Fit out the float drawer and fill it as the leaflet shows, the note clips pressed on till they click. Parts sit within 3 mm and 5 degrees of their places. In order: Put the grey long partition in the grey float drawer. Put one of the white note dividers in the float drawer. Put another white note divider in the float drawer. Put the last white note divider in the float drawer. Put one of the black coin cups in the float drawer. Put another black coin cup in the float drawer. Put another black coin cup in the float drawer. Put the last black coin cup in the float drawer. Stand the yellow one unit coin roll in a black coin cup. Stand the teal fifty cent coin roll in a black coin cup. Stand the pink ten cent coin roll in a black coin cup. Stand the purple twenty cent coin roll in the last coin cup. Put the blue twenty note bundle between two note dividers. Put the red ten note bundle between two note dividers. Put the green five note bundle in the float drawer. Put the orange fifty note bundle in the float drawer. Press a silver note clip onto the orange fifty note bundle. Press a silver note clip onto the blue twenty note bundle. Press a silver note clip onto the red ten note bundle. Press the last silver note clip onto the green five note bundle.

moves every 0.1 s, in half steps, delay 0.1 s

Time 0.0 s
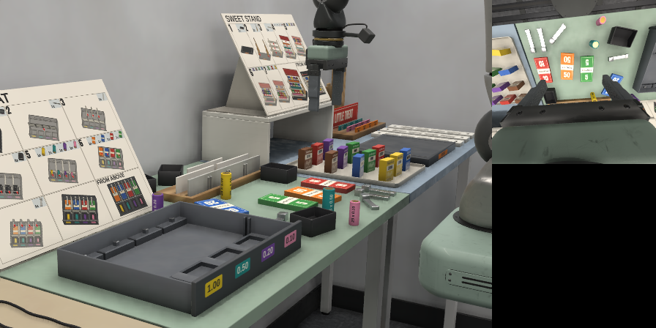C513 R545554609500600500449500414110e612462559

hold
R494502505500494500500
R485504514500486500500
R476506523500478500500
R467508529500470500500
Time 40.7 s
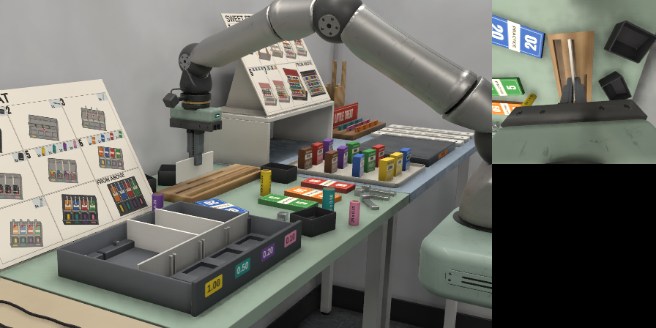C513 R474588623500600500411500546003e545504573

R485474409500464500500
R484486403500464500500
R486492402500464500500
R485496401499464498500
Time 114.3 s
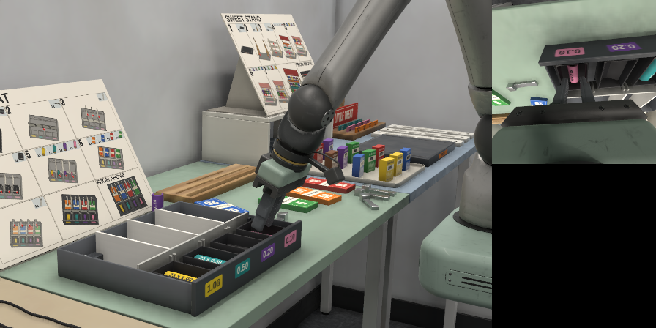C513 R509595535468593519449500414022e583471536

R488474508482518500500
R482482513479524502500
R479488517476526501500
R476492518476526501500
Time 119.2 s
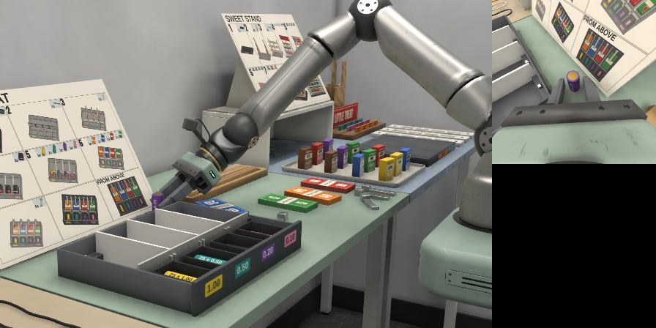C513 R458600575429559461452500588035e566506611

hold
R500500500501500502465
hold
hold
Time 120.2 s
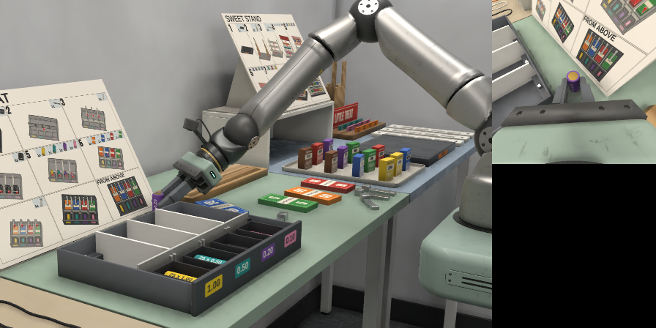C513 R458600575429559462452499588022e567506612

R505462496518480500500
R506460490521476498500
R509460487523474498500
R514460482524474499500
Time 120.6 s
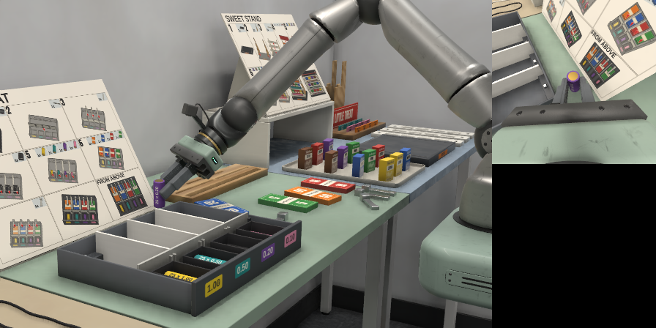C513 R459593574433562460443492582022e566495599

R518464478524474499500
R520470473524474499500
R521474470524474499500
R523480469524474499500
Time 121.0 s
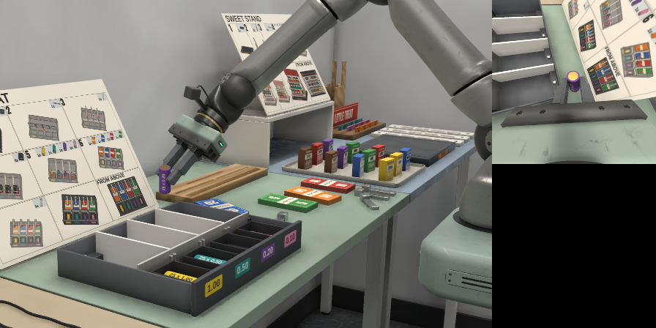C513 R462585570442570459428478566022e567486587

R524482466522474500500
R525486464522474500500
R526490463524474499500
R526492463524474499500
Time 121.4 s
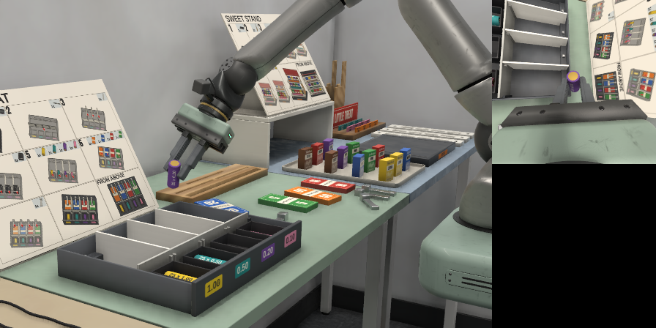C513 R468580561451578462416467542022e570481577

R525492464524474499500
R525494464524474499500
R526496463524474499500
R527498465523474498500
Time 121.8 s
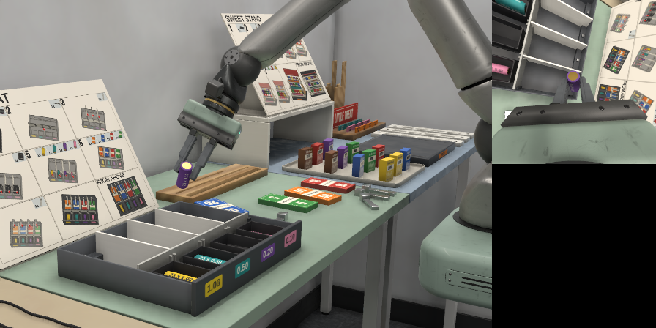C513 R474579553458585469409462517022e573477569

R526500463523474498500
R525500464524474499500
R525500464524474499500
R525502464522474500500
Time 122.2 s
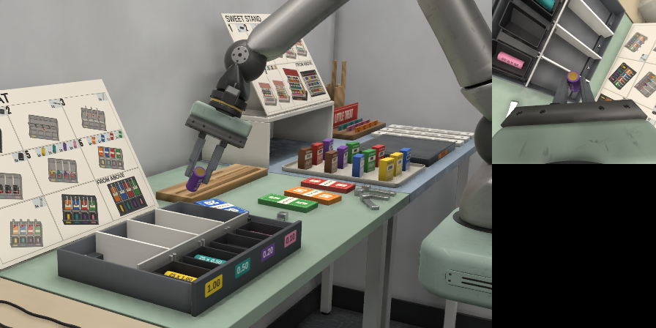C513 R480579545464591477408462491022e576474560

R526502463522474500500
R526502463524474499500
R525502464524474499500
R525504465524474499500
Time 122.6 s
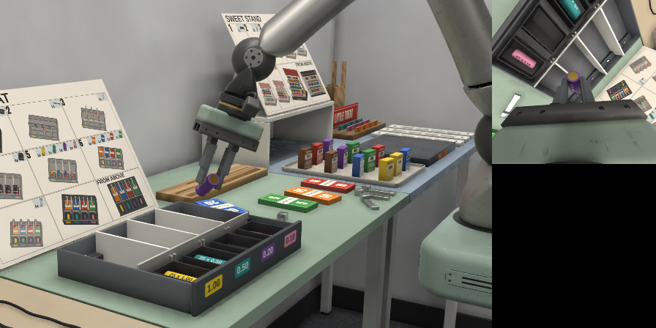C513 R486579537468594487413465466022e578472553

R525506465524474499500
R525506464524474499500
R523506465524474499500
R524508466524474499500
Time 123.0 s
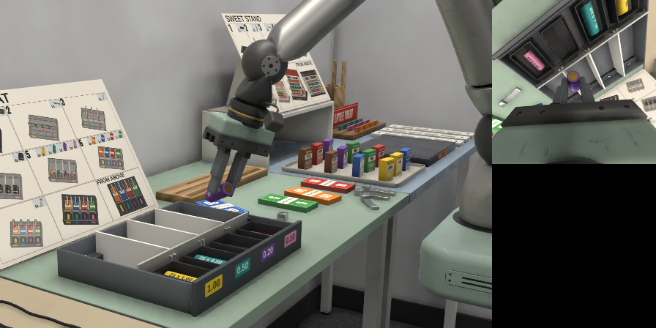C513 R491581529470595498422474443022e581471546

R523512465524474499500
R522516467524474499500
R521520470521476498500
R516524477521478498500
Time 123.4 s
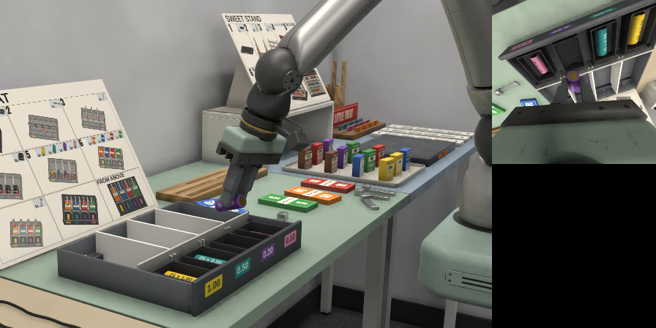C513 R496583521469595510436487424022e582472538

R510526484520480499500
R506520490513484500500
R503514496507490501500
hold
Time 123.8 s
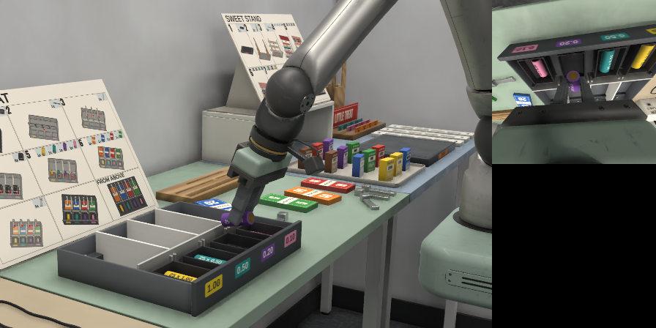C513 R499589517467593519448499415022e580474533

hold
hold
hold
R500522500
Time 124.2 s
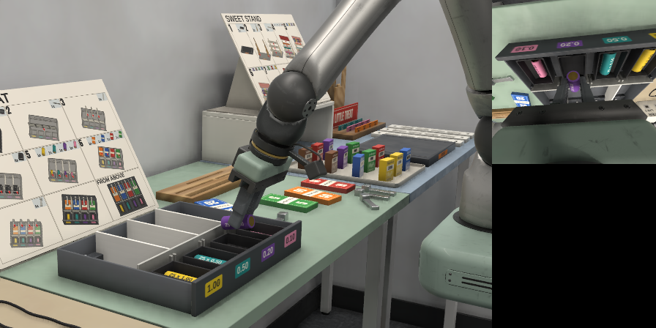C513 R499589517467592519450500414022e580474532

R501542502
R500548500
R500540500
R500526500
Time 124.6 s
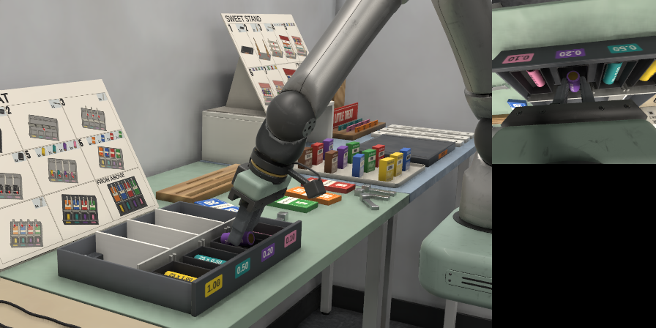C513 R499598517467592519449500414022e576477529

R500512500
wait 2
R500500500
hold
R500500500500500500515
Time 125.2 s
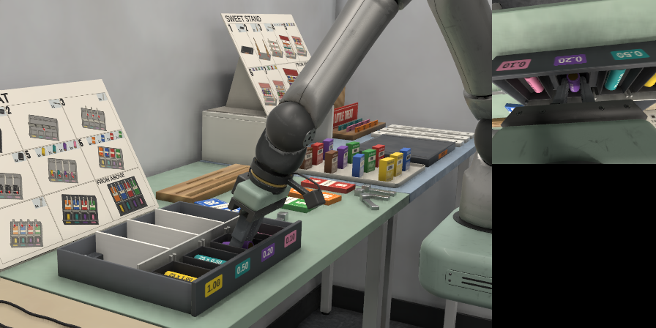C513 R499601517467592519450500414022e574478527

R500500500500500500505
hold
hold
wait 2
R500488500
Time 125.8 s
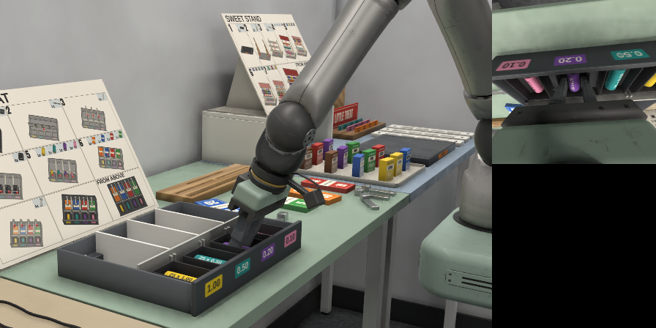C513 R499601517467592519450500414027e574478527

R500474500
R501466502
R500464504
R494462529497504495500
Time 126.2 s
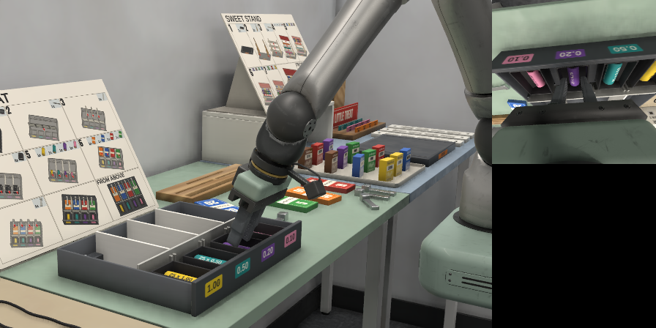C513 R499596517467592519449500414027e577476529

R488464559492510488500
R486474582489512487500
R484486590488510488500
R484494595487512486500
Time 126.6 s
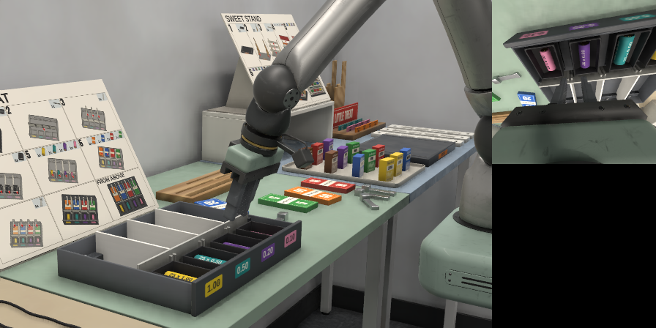C513 R497589529474595516444499417027e578473539

R484498596489512486500
R483498593489512487500
R482500595489512487540
R482500595489512486540
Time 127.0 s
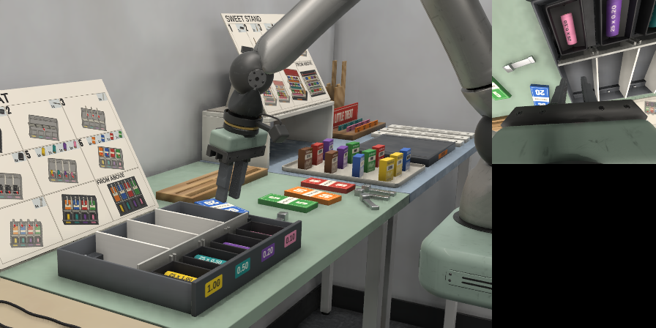C513 R493588550485598509437498422027e574475551

R483500593487512486537
R484504595488512488500
R482506595489512487500
R481508594489512487500
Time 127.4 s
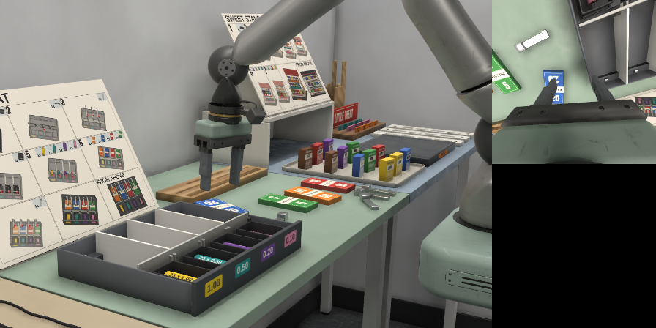C513 R489588571496600500430497429068e567480563

R482512591489512487500
R486520582489510487500
R487526571490508489500
R491528546494506492500
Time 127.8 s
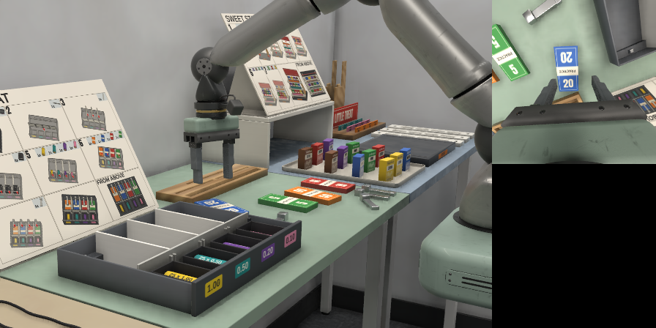C513 R485591591506599492424499435068e559489575

R497526521496506495500
R498516505
hold
hold
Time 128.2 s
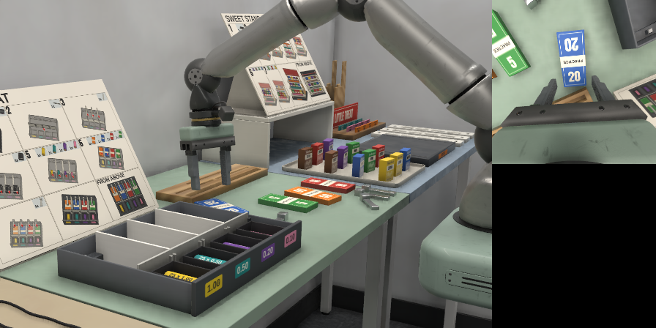C513 R484596598510599487421500439068e554495580

hold
R500518500
R502538499
R502542499
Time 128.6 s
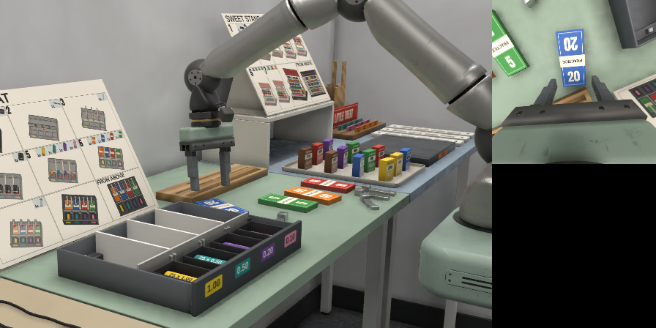C513 R484597598509599488421500439068e554496580

R502534499
R500522500
R500510500
R500502500
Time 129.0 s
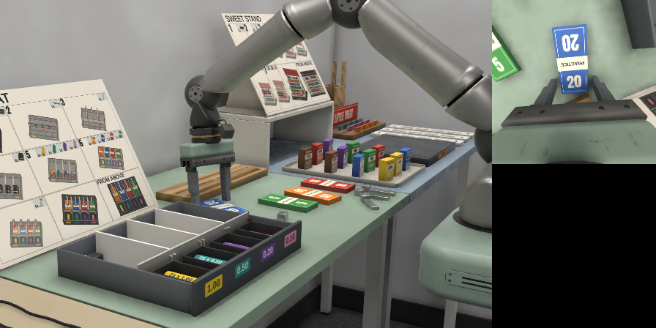C513 R484605598510599488421500439068e552499581

hold
R500500500500500500460
R500500500500500500460
R500500500500500500460
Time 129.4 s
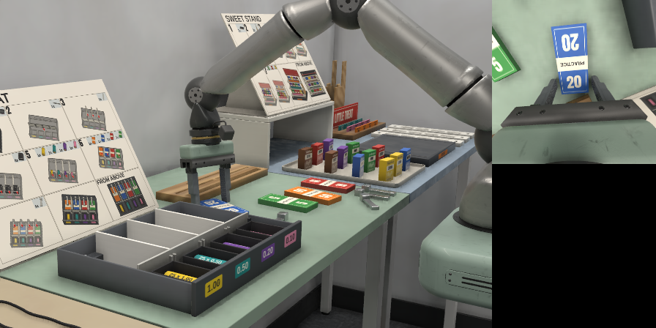C513 R484605598509599488421500439055e552499581

R500500500500500500490
R500500500500500500490
R500500500500500500490
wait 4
R500492500
R499480498
R496450491501496502500
R493424481502492504500
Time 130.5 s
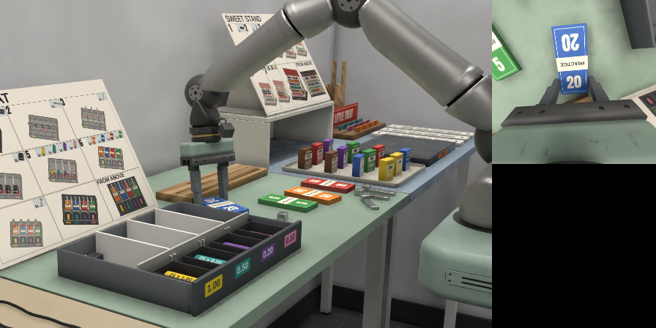C513 R484603598509599488421500438055e552498581

R485418460502490504500
R478430440500488504500
R471446423500488504500
R467458414501490506500
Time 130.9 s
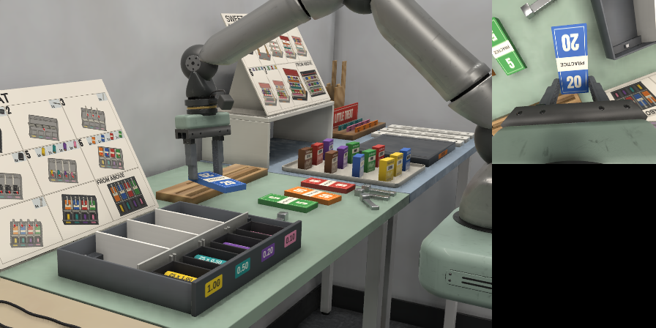C513 R481587589507599489426498433055e557491575

R463472409501490506500
R465482408502488504500
R465490406502488504500
R465492404501490506500
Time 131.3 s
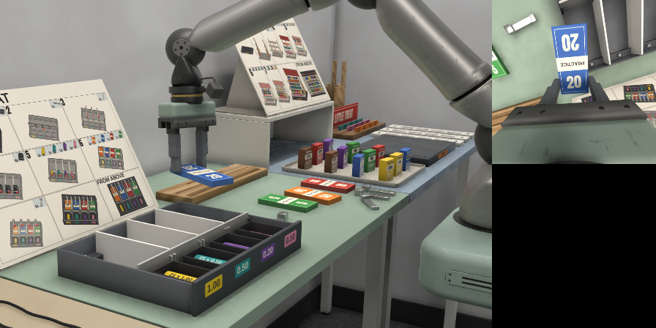C513 R474580569504599491432496426055e556490566

R465494404501490506500
R464496406500490504500
R464500406500488504500
R464504406501488506500
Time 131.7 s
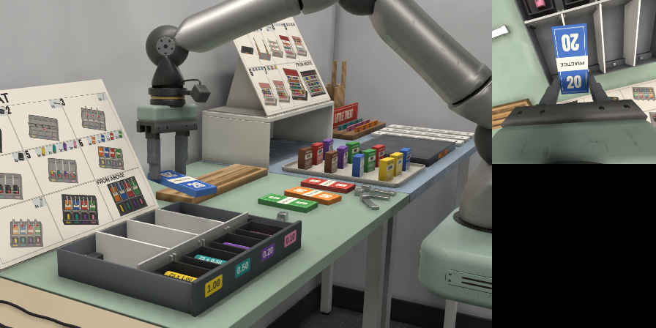C513 R466579547501600492439494421055e551493557

R465512404501490506500
R467520409501490506500
R472536429501490506500
R480548450500492504500
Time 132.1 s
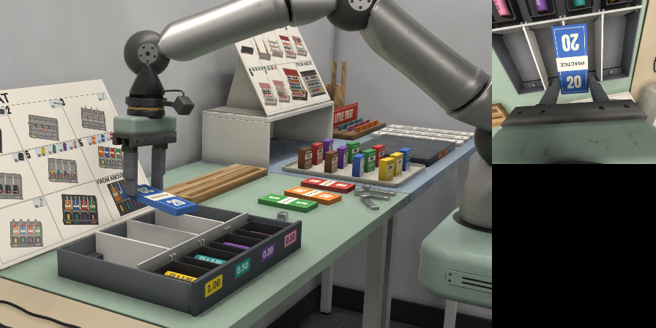C513 R458581527497600493446492416055e545500547

R490548474499494503500
R497536493
R500520500
hold
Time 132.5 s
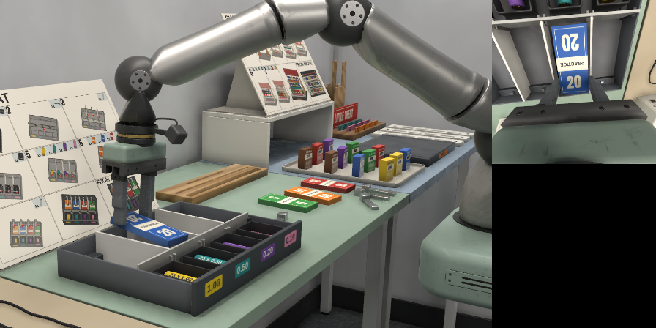C513 R455591520495600493450491414055e542505544

hold
hold
R503500501
R504504500
R504506498
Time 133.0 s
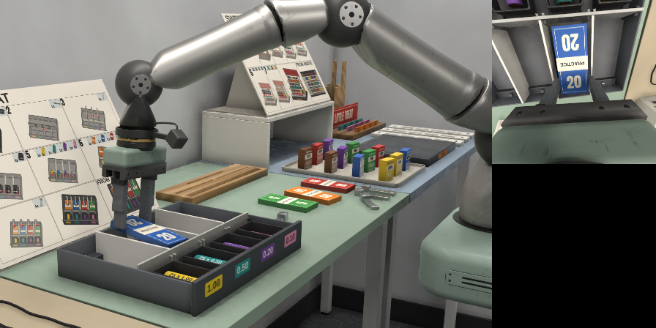C513 R455592520495600493450491414055e542505544

R503508496
R504508498
R505506502
R504504505502500499500
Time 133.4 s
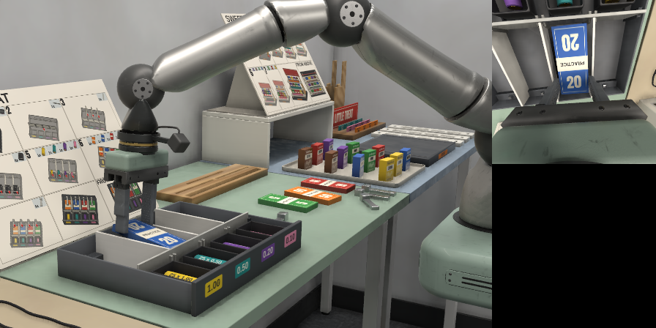C513 R456594519495600493450491414055e542505544

R504506503504500498500
R501512502506500495500
R501514502506502495500
R500514500507502497500
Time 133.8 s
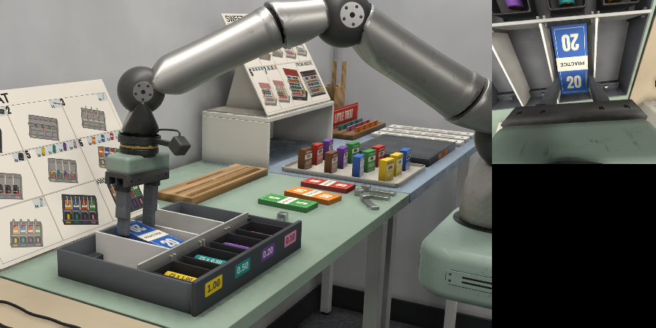C513 R457595519497600495450494414055e541506543

R500510500507500497500
R500514500
R500512500502500499500
R500508500
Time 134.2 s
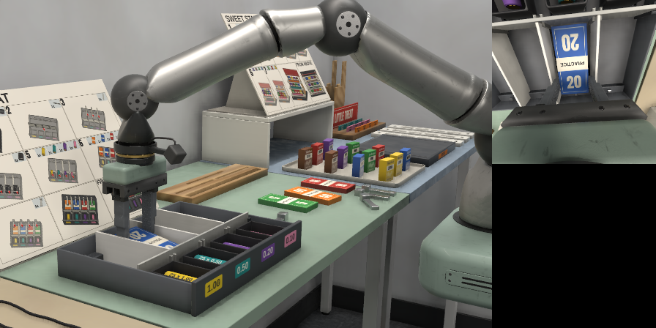C513 R456598519499600500449499414055e540509540

R500512500
R500512500
hold
hold
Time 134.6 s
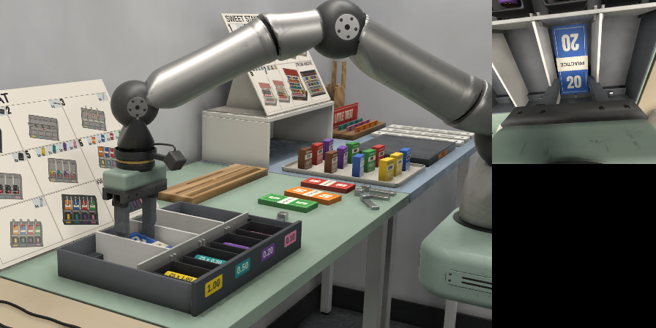C513 R456600519500600500449500414055e539510540

hold
R500500500500500500514
hold
hold
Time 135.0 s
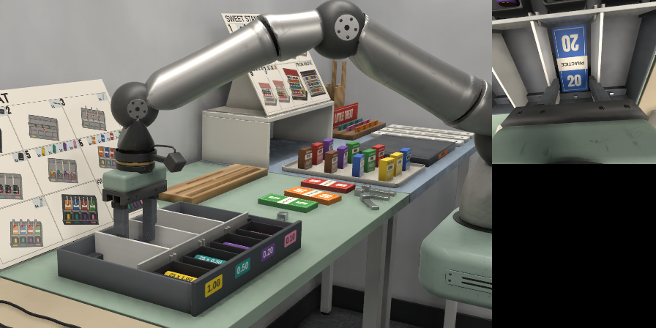C513 R456601519499600500449500414059e539510540

R501500502500500500497
hold
hold
hold
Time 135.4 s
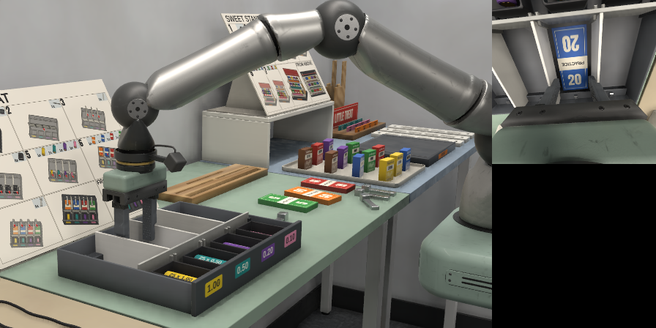C513 R456601519499600500449500414056e539510540

hold
R500500500501500497494
hold
R500500500500500500500
hold
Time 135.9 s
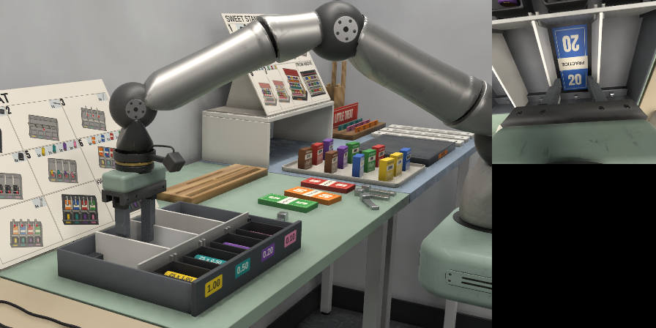C513 R456601519500600500449500414050e539511540

R500500500
hold
hold
R500486500
R500472500
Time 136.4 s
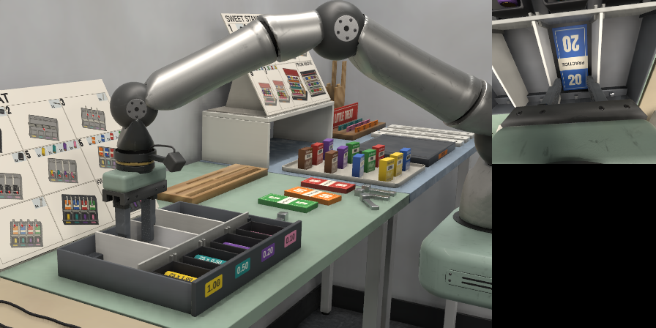C513 R457600519500600500449500414050e539511540

R500464500
R503462505e508482512
R520464528
R540470556499500498500
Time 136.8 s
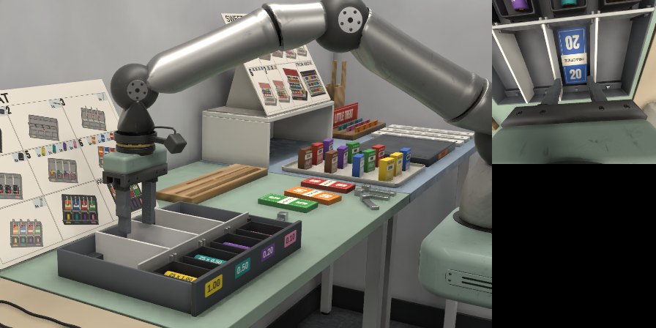C513 R457592521500600500449500414050e541508541

R552478575498500496500
R555488582
R558494583498500496500
R558496583
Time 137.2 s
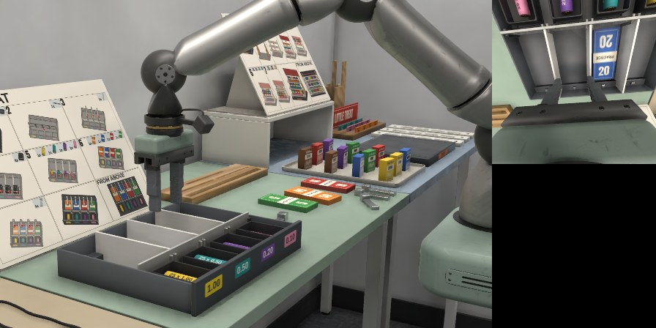C513 R469588538502600499449500414050e549495550

R557498586498500496500
R559498585
R559500585498500496500
R558500583
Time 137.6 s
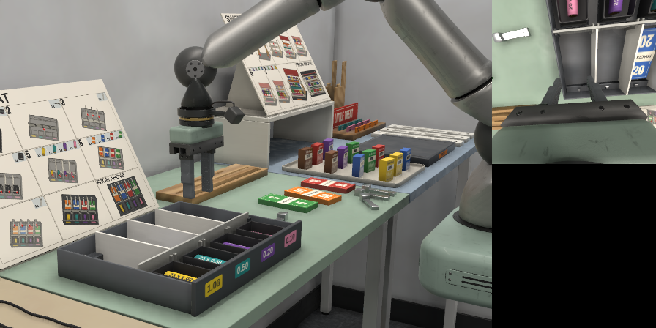C513 R482588557503600498449500414050e558486560

R556500584498500496500
R559498585
R559500585498502496500
R558500583498502496518
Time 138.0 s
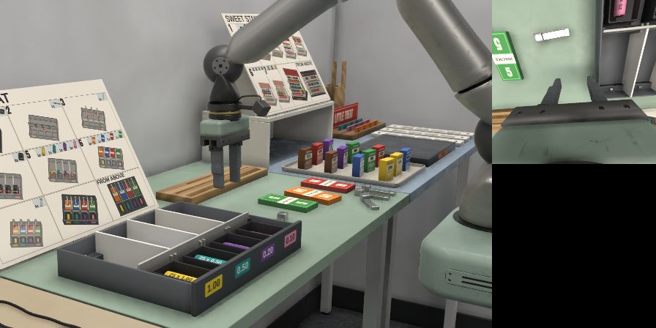C513 R495588576505600496449500414050e566480567

R557500586
R557500586501500497500
R556498584500500496500
R558500583498500496500
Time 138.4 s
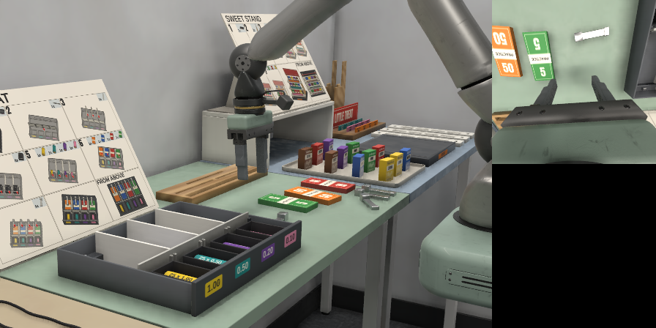C513 R508588595507600496449500414068e573477574

R559500585
R559500585498500496500
R557500586
R557500586
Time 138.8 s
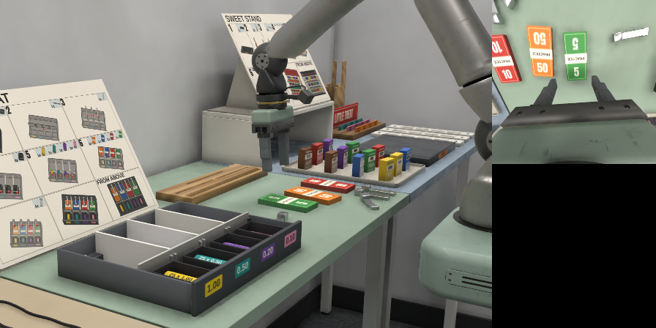C513 R521588614509599494449500414068e579476581

R559500585499500498500
R558504583498500496500
R558508583
R557512581500502496500
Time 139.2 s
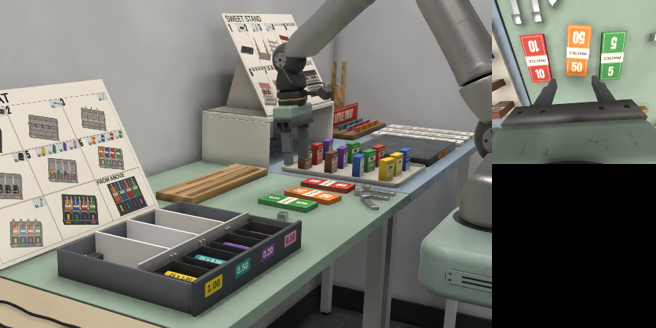C513 R534588633511599493449499414068e583477588

R550520576
R542528564499500498500
R529528542
R514524520
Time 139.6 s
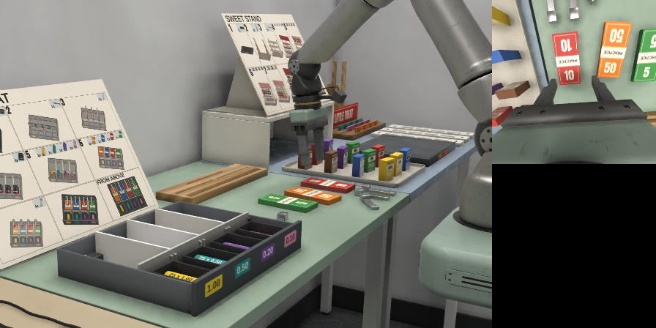C513 R544592647513599492448500414068e584481597

R503514505
hold
hold
R500500500
R500504500
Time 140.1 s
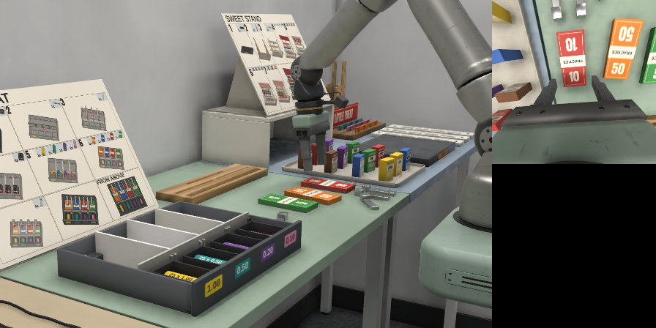C513 R545596650513599492448500414068e584483599

R500520500499500498500
R500536500
R500540500
R500534500
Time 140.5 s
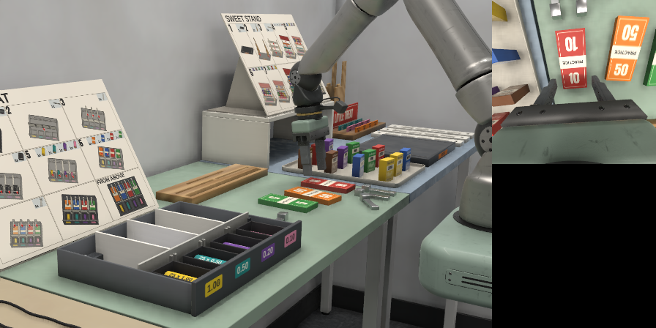C513 R545600650514599492448500414068e582485601

R500522500
R500510500
hold
hold
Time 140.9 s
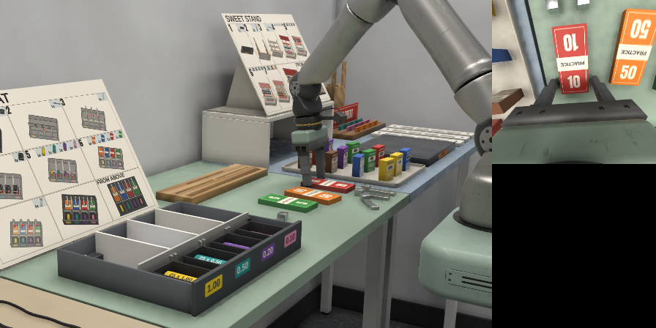C513 R545605650514599492448500414068e580487603

R500500500500500500460
R500500500500500500460
R500500500500500500460
R500500500500500500490
